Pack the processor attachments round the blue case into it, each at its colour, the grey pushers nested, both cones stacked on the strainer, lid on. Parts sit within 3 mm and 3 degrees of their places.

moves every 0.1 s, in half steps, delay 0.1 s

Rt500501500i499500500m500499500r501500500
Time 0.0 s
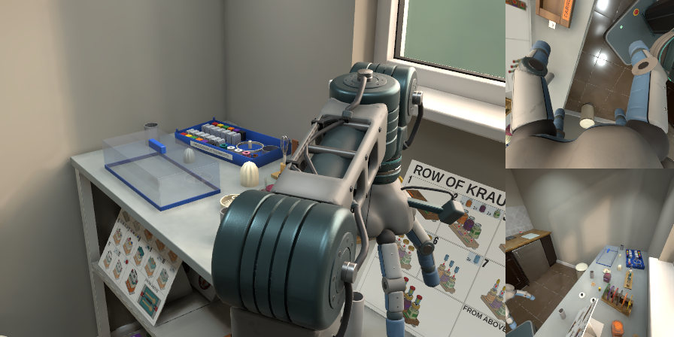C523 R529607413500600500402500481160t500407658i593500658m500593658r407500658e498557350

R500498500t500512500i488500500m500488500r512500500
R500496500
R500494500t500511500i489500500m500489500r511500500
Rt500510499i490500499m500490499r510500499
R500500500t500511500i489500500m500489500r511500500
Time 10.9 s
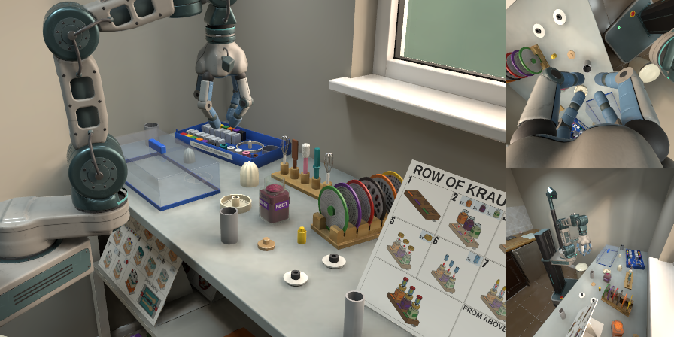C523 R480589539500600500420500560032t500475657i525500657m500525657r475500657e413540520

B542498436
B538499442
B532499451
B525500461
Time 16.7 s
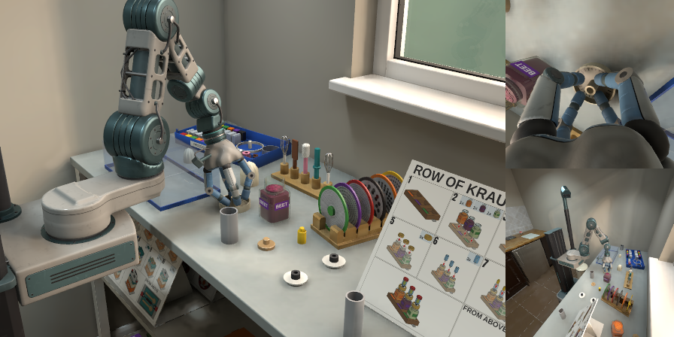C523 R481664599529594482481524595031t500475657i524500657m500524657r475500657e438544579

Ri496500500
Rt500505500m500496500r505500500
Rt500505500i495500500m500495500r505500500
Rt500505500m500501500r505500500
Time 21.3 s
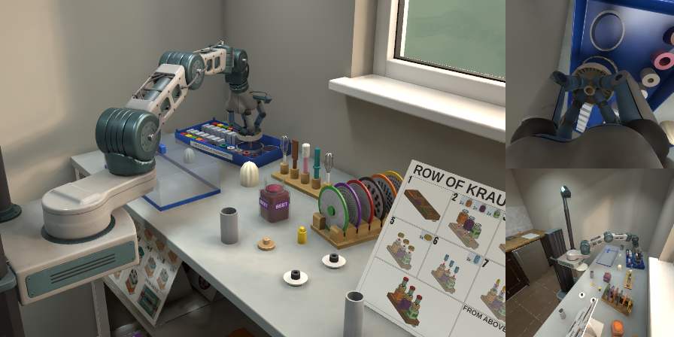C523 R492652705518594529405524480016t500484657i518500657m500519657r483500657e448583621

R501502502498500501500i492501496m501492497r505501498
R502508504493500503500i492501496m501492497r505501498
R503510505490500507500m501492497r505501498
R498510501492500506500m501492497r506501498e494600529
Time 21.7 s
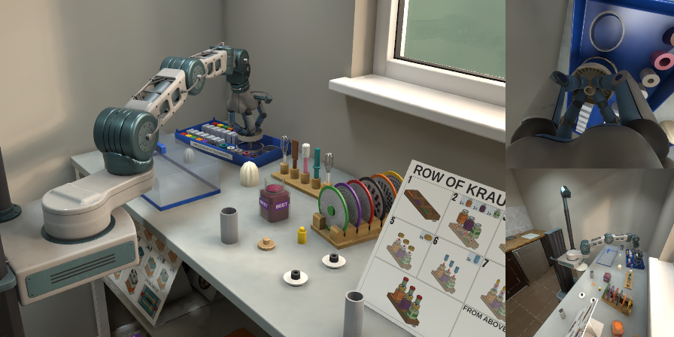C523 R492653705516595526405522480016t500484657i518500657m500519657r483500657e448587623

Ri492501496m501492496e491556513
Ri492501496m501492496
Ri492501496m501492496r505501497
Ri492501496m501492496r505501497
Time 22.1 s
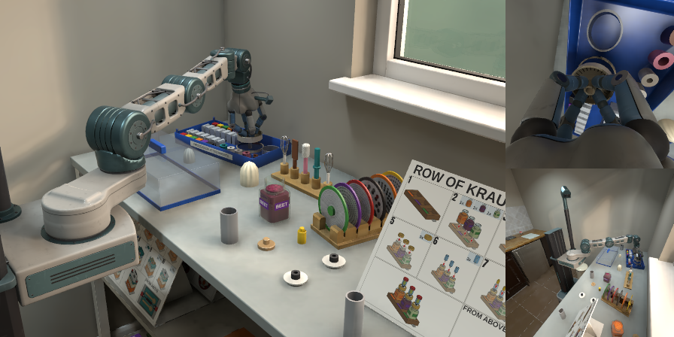C523 R492654705515596524404520479016t500484657i518500657m500519657r483500657e447600627

R502500504501500497500i492501496m501492496r505501497e500474496
R502502504505500496500m501492497r505501498e498426490
R500502496i492501496m501492496r505501498e493422485
Ri492501496m501492496r505501498
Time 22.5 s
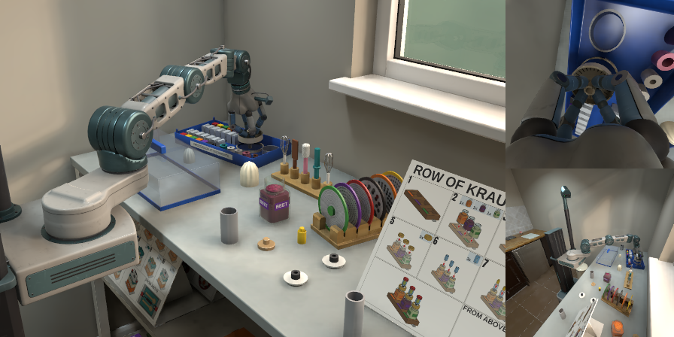C523 R492655706516595525405522480016t500484657i518500657m500519657r483500657e447594626

R499500498502500499500m501492496r505501498
Rm501492497r505501498
Rm501492497r505501498
R500498500m501492497
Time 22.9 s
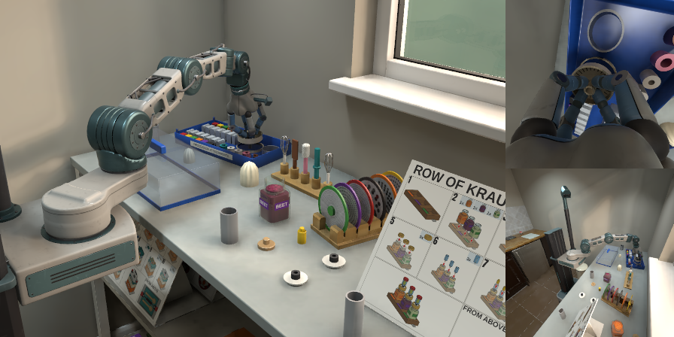C523 R492655705517595526405522480016t500484657i518500657m500519657r483500657e446587625

Rm501492496
R500504500m501492496
R500512500499500503500m501492496
R498518501497500503500m501492496
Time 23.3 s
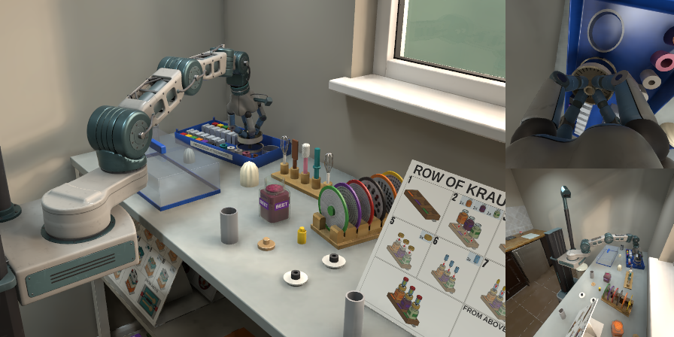C523 R492656705516595526405522480016t500484657i518500657m500519657r483500657e446588625

R500520500t500502499i494501498m501494497r503501499
R500514500m501494497
R500506500m501494497
Rm501494497
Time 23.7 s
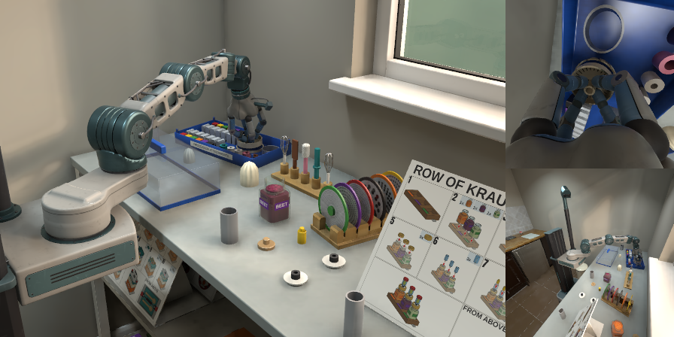C523 R491659705515596525404521479016t500483657i518500657m500519657r482500657e447592625

hold
hold
R500508500
R500518500
R501522502
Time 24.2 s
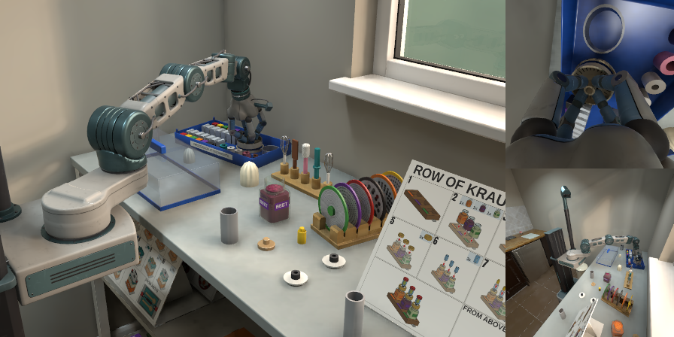C523 R492660705515596525404521479017t500483657i518500657m500519657r482500657e447592626

R501520502m501494497
R500512500m501494497
Rm501494497
Rm501495497
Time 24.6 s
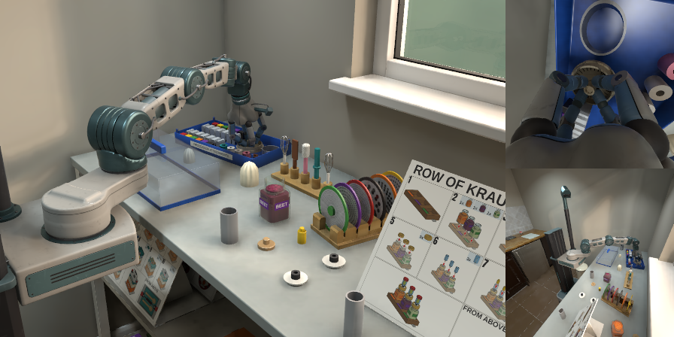C523 R492663706515596525404521479017t500483657i518500657m500519657r482500657e448594626

Rm501495498
Ri496500498m501496499r503500499
Rt500501500i499500500m500499500r501500500
Rt500499500i501500500m500501500r499500500
Rt500497500i503500500m500503500r497500500
Rt500495500i505500500m500505500r495500500
hold
Ri505500500m500504500
hold
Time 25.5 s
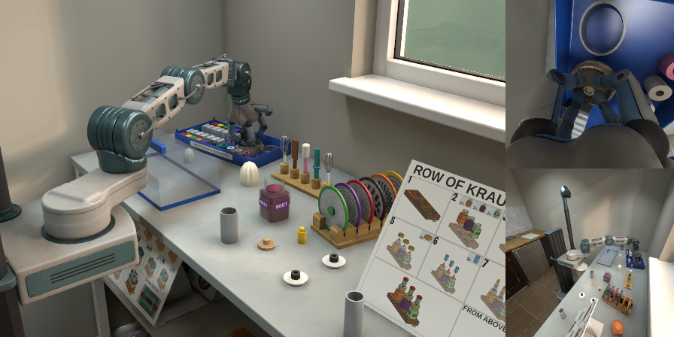C523 R492663706515596525404521479025t500478657i521500657m500522657r478500658e447594626

Ri504500501m500503500
hold
Rm500503501
Ri504500502
hold
Rt500493500i510500501m500509501r494500500
R500494500t500491500i513500501m500513501r492500500
R500486500i514500501m500514501
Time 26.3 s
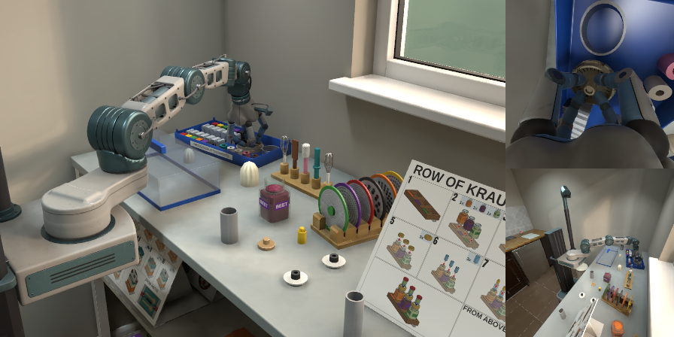C523 R492663706515596525404521480032t500474658i525500657m500526656r474500658e448594626

R500474500i513500501m500513501
R501466497m500511502
R499468487504500498500i504500501m500505501e489436485
R496476471508500498500i496500500m500495501e483400473
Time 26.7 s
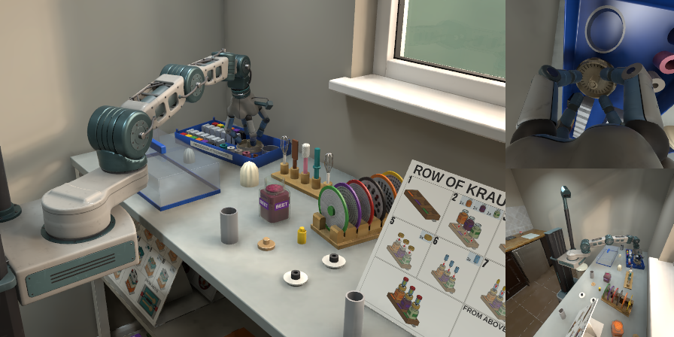C523 R492658705515595525404521479052t500469658i538500658m500540658r469500658e447593626

R490476454513500499500i493500500m500492500e478388457
R487474438515500500500e472392444
R485474423517500499500e469400433
R478472409520500500500m500498500e469406422
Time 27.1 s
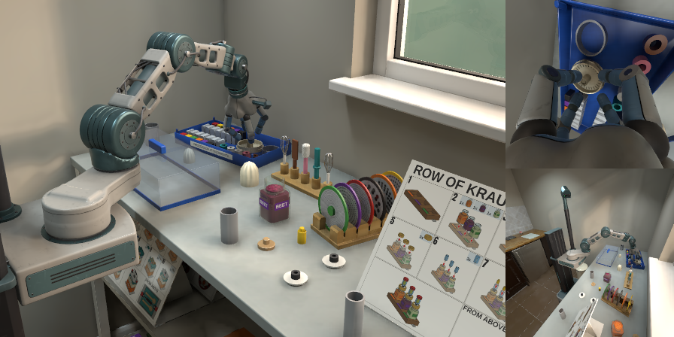C523 R490652695517592535405524482045t500469658i533500658m500533658r469500658e443570617

R475472397521500502500
R472470392521502502500
R471472393520502500500
R470472395518500501500
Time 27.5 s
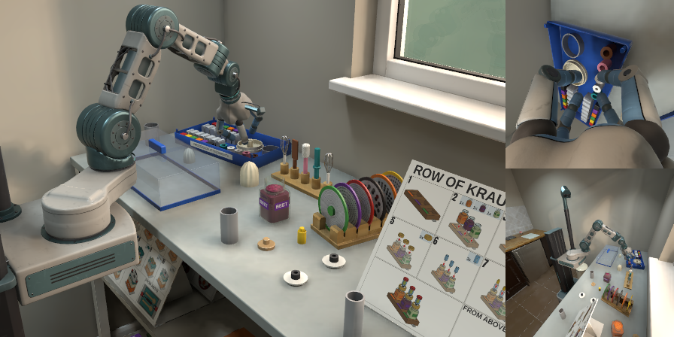C523 R485645674518585550405528487044t500469658i532500658m500532658r469500658e435552599

R470472395514500502500
R468472396512500503500e452470423
R463470400509500505500
R453466407502500508500
